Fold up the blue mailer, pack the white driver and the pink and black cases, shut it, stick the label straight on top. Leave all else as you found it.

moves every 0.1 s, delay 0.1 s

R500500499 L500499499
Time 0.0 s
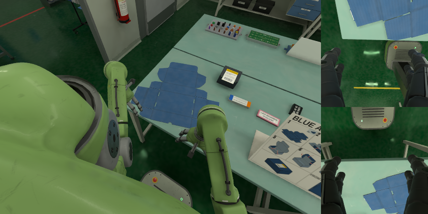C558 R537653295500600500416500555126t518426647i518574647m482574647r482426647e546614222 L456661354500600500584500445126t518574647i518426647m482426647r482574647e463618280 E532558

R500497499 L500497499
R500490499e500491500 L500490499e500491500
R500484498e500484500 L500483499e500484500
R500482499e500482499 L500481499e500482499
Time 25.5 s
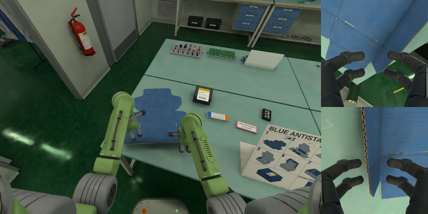C551 R533685333498600508499492600044t518470630i518530630m482530630r482470630e547623252 L463668339501600501545500411044t518532634i518472630m482472631r482529630e452619263 E500552

R512501500496500499500 L490500482500524501500t500498498m500499500r500501500
R512501500497500499500 L490502483500523500500
R510500499497499499500 L491503486499519500500
R508500499497499499500 L494507489499514500500
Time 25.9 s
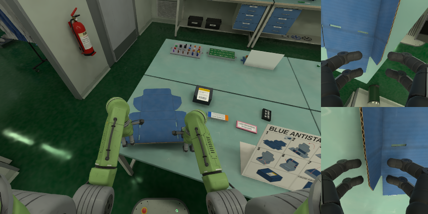C551 R538685333499600503498497600044t518470630i518530630m482530630r482470630e547623254 L458668332500600501513501401043t518530631i518471631m482470631r482530631e451621256 E500552

R507500499 L497512494500508500500
L499512497500503500500
R502500499
Re500504502
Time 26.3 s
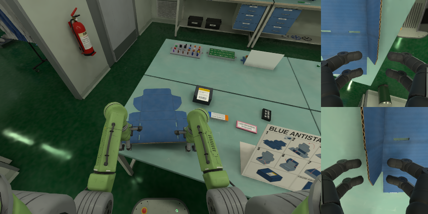C551 R540685332500600501497499600044t518470630i518530630m482530630r482470630e547623255 L457672330500600500502500400043t518530631i518471631m482470631r482530631e450623255 E500552

hold
R500499500500500500500
hold
hold
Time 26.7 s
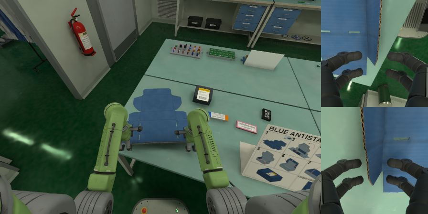C551 R540685333500600501497499600044t518470630i518530630m482530630r482470630e547623255 L457672330500600500502500400043t518530631i518471631m482470631r482530631e450624255 E500552

hold
R500499498
R500499497 L500499498
R500499497
hold
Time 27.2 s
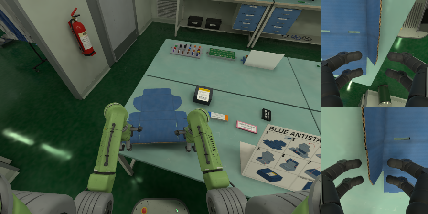C551 R541685332500600500497500600044t518470630i518530630m482530630r482470630e547623255 L457672330500600500502500400043t518530631i518471631m482470631r482530631e450624254 E500552

hold
hold
Rt500507500i500495500m500495500r500505500 L499512500t500494500i500505500m500505500r500495500
R499499499500501500500 L499524499
Ri500495500m500495500r500505500 L500529499i500505500m500505500r500495500
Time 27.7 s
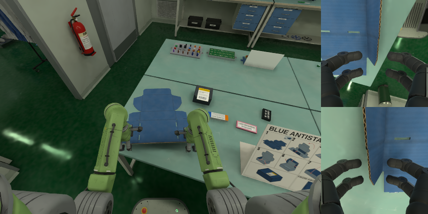C551 R540685332500600500498500600038t518474631i518528630m482528630r482472630e547623255 L457676330500600500502500400038t518527631i518473631m482472631r482528631e450626254 E500552

Ri500495500m500495500r500505500 L500526500i500505500m500505500r500495500
Ri500496500m500496500 L499516499t500499500m500504500r500496500
Rt500501500 Lt500498500r500497500
Rt500498500i500499500m500499500 Lt500501499
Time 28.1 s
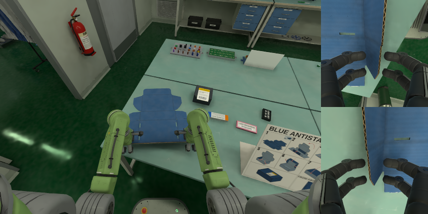C551 R540685332500600500498500600030t518477631i518523630m482523630r482477630e547623255 L457685330500600500502500400030t518523631i518478631m482478631r482523631e450628254 E500552

Rt500503498i500493497m500493497r500507497 Lt500497498i500507497m500507497r500493497
Rt500501500i500498500m500498500r500502500 L501500499t500499500i500502500m500502500r500498500
R500500499t500505501i500496501m500496501r500504501 L501500500500501500500t500495500i500504500m500504500r500496500
Rt500504501i500497502m500497502r500503502 Lt500496501i500503501m500503501r500497501
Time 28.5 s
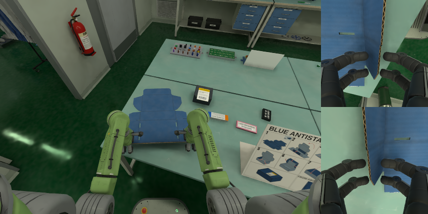C551 R540685332500600500498500600024t518479629i518518629m482518629r482482629e547623255 L457685330500600500502500400023t518521630i518482629m482482629r482518629e450628253 E500552

Rt500504500i500496501m500496501r500504501 Lt500496500i500504500m500504500r500496500
Rt500504500i500495500m500495500r500505500 Lt500496500i500504500m500505500r500496500
Rt500504500i500495500m500495500r500505500 Lt500496500i500505500m500505500r500495500
Rt500504500i500495500m500495500r500505500 Lt500496500m500504500
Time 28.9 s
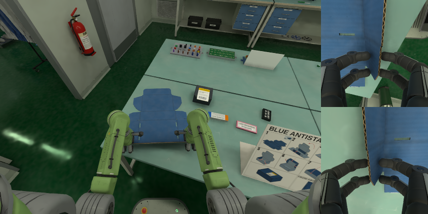C551 R540685332500600500498500600015t518483631i518515631m482515631r482485631e547623255 L457685330500600500501500400015t518517630i518486630m482486630r482515630e450628254 E500552

Rt500504500i500495500m500495500r500505500 Lt500496500i500505500m500505500r500496500
Rt500504500i500495500m500495500r500505500 Lt500496500i500505500m500505500r500495500
Rt500504500i500500499m500498500r500501500 Lt500496500i500505500m500505500r500498500
Rt500504500m500500499 Lt500498500i500499500m500499500r500500499
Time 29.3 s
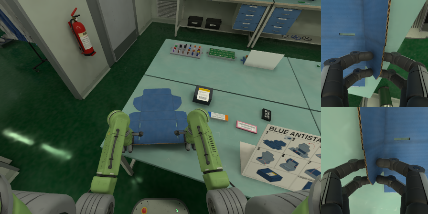C551 R540685332500600500498500600006t518488631i518510631m482510631r482490632e547623255 L457685330500600500502500400005t518512631i518490631m482491631r482511631e450628254 E500552

Rt500507495i500487492m500487492r500514491 Lt500493494i500513491m500513491r500486491
Rt500513489i500476483m500476482r500525481 Lt500485488i500524481m500523481r500475481
Rt500518484i500469474m500469473r500531473 Lt500481484i500530474m500529474r500470474
Rt500516487i500471476m500471475r500528477 Lt500484488i500528476m500528476r500473479
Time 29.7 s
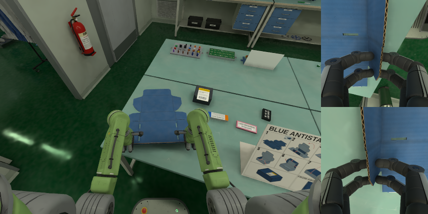C551 R540685332500600501499499600000t518493628i518508629m482508630r482493629e547623255 L457684331500600501502501400000t518507627i518493629m482493629r482508628e450628254 E500552

Rt500515489r500528478 Lt500485490
Lr500473480
hold
R500502499499498500500 L500502499499502500500
R500502504499488500500 L500502504499511500500
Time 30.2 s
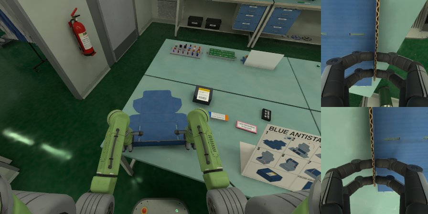C551 R540684332500600501499499600000t518493628i518507630m482507630r482493629e547623255 L457684331500600501502501400000t518507628i518493630m482493629r482508628e450628254 E500552

R499501510499478500500 L500501510500522500500
R497500513499473500500 L501500514500527500500
R496500514500471500500 L502500515499528500500
R495499514500471500500 L504499515500529500500
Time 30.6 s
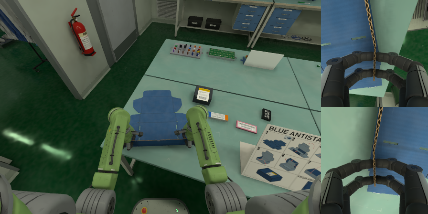C551 R539684337500600500468500595000t518493628i518507630m482507630r482493629e547623261 L457684335500600500471500404000t518507628i518493630m482493630r482508629e451629260 E500552

R495498514500472500500i500472474m500471473 L505499515500529500500i500528474m500528474
R493498513501472500500 L506498514500528500500
R492499512501472500500 L507498513501528500500
R492498511501472500500 L508498511501528500500
